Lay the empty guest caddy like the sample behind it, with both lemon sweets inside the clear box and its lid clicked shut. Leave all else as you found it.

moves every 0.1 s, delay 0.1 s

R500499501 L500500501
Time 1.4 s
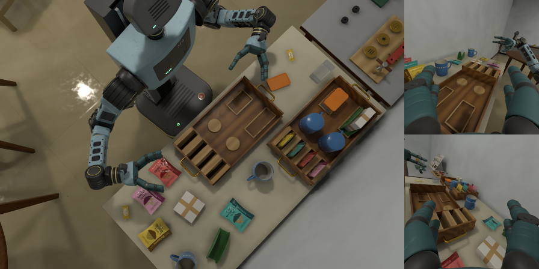C581 R465751256599508510512469406112t519434631i519566631m481566631r481434631e395791311 L547753352470507405405488529112t519566631i519434631m481434631r481566631e515799436

R500497501 L500497501
R500491501e500491500 L500491501e500491500
R500482501e500482500 L500482501e500482500
R499472501e500474499 L499472501e501474500
R499466501e499470497 L499466501e503471499
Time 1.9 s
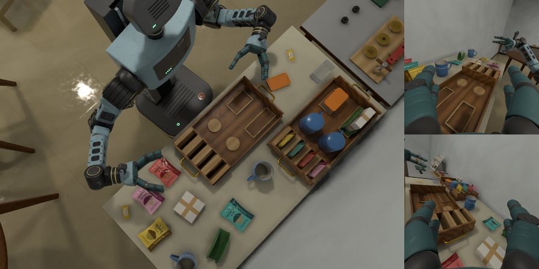C581 R465747256599509510512469406112t519434631i519566631m481566631r481434631e395787310 L547750352471507405405488529112t519566631i519434631m481434631r481566631e515795436

R499466501e499470497 L499466501e504470499
R500468501e500470498 L500468501e503471500
R500471501e500471500 L500471501e500471500
R500470501e500471500 L500471501e500471500
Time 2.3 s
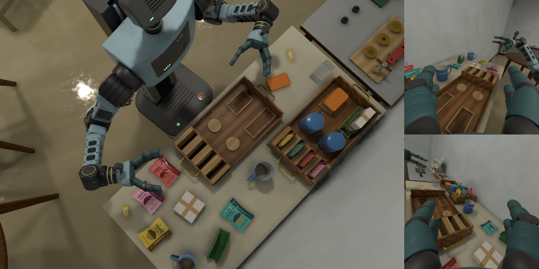C581 R465737256599509510512469406112t519434631i519566631m481566631r481434631e395778310 L547740352470508405405488529112t519566631i519434631m481434631r481566631e517786436

R500473501e501472502 L500474501e497471500
R500480501e501475504 L500480501e494474501
hold
hold
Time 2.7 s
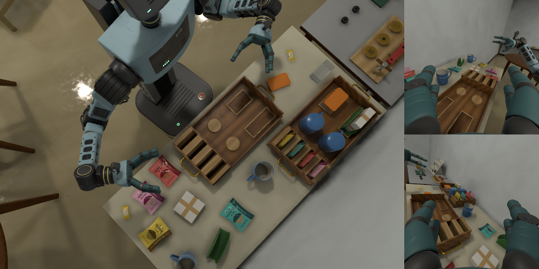C581 R465730256599509510512469406112t519434631i519566631m481566631r481434631e395770310 L547732352470507405405488529112t519566631i519434631m481434631r481566631e515778436

hold
hold
hold
R501503491502505501500t500505500i500495500m500495500r500505500
R504507481504510503500
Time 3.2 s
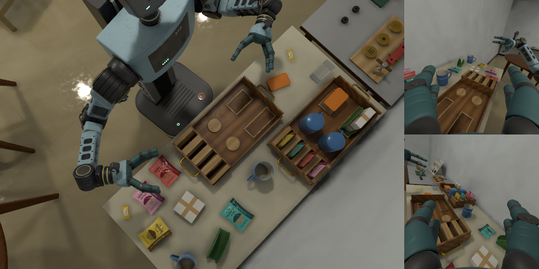C581 R465729256599509510512469406112t519434631i519566631m481566631r481434631e395769311 L547732352471507405405488529112t519566631i519434631m481434631r481566631e515777436

R506512468507515505500t500505500
R508515461509519506500t500504500i500496500m500496500r500504500
R509518456510521507500t500503501i500496501m500496501r500504501
R510519454511523507500t500501500i500498500m500498500r500502500
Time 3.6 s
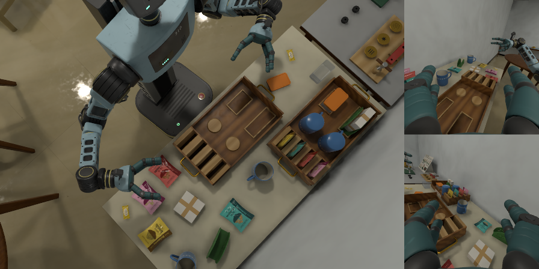C581 R467734245599514494497478402101t519442632i519559632m481559632r481441632e394768309 L547731352471507405405488529112t519566631i519434631m481434631r481566631e515777436

R510519453511523507500t500503500i500496501m500496501r500504501
R510518452511524507500t500499499i500501499m500501499r500499499
R510518453510524507500t500502501i500495501m500495501r500505501
R510518453510524508500t500499499i500501499m500501499r500499499
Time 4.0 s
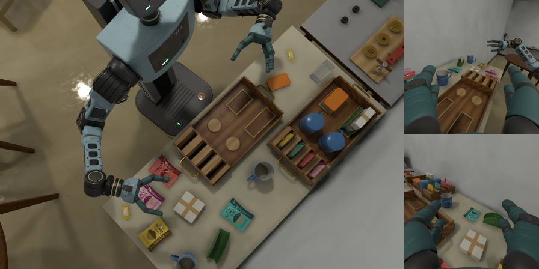C581 R471740230593524473475489404098t519442631i519557632m481557632r481443632e393766304 L547731352471507405405488528112t519566631i519434631m481434631r481566631e515777436

R510519453510523508500
R510518452510523508500t500499499
R510519452511524507500
R511518452511524507500
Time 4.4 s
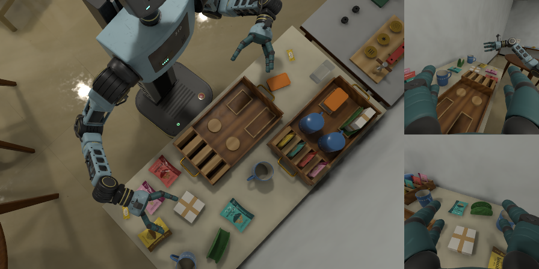C581 R474746214582536456454496411099t519442631i519558631m481558631r481442631e393762296 L547731352471507405405488528112t519566631i519434631m481434631r481566631e515777436

R511518452511524507500
R511518452510524508500
R511518452510524508500
R511517452510524508500
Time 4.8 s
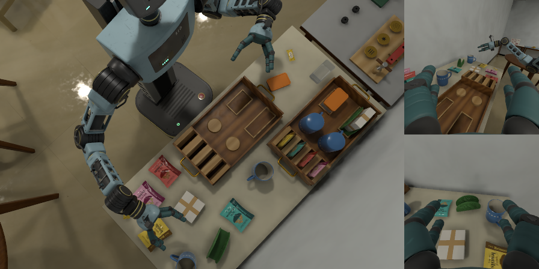C581 R478752201569546444436501423100t519442631i519558631m481558631r481442631e397758285 L547731352471507405405488528112t519566631i519434631m481434631r481566631e515777436

R510517452510524507500
R510517452510523507500
R510517451510523507500
R510518451510523508500
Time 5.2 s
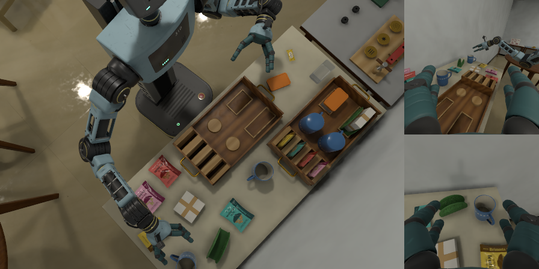C581 R482759184547559435418503443100t519442631i519558631m481558631r481442631e408753274 L547731352471508405405488528112t519566631i519434631m481434631r481566631e515777436

R510519453510523508500
R510520457509521507500
R508522468507516506500
R506523480504511504500
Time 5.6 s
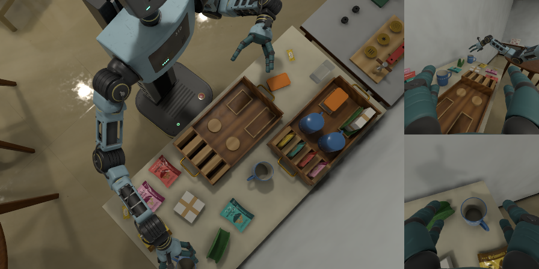C581 R484766171530568433408502461100t519442631i519558631m481558631r481442631e425748266 L547731352471508405405488528112t519566631i519434631m481434631r481566631e515777436

R503518491
hold
R500504500
hold
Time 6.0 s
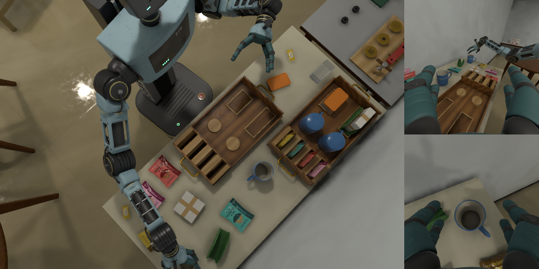C581 R485771167523571433405500467100t519442631i519558631m481558631r481442631e429748265 L547731352471507405405488528112t519566631i519434631m481434631r481566631e515777436

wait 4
R499498502
hold
hold
hold
R501509500500499500500
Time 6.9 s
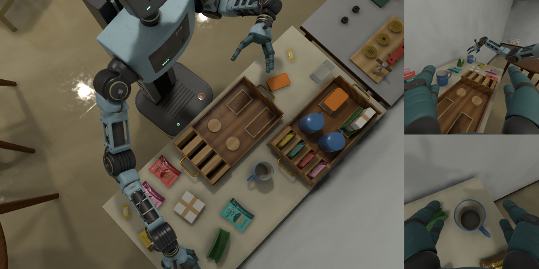C581 R485771167523571433405500468100t519442631i519558631m481558631r481442631e429748265 L547731352471507405405488529112t519566631i519434631m481434631r481566631e515777436

R502520498
R503531497501497500500
R504535496
R504535496500497500500
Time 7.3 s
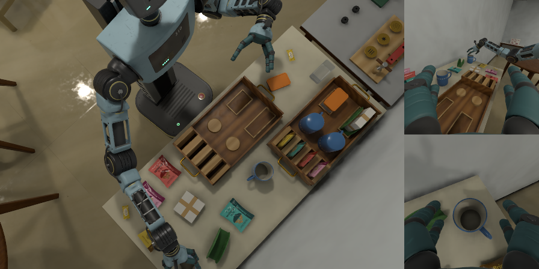C581 R486777166524571434406500466100t519442631i519558631m481558631r481442631e431749266 L547731352471507405405488529112t519566631i519434631m481434631r481566631e515777436

R503532497500497500500
R502527498
R502521499500498500500
R501513499
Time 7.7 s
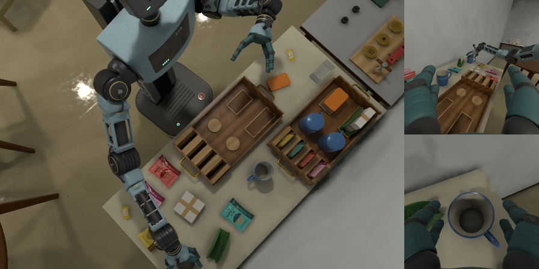C581 R487787165526571435407500463100t519442631i519558631m481558631r481442631e433750267 L547731352471507405405488528112t519566631i519434631m481434631r481566631e515777436

hold
hold
hold
hold
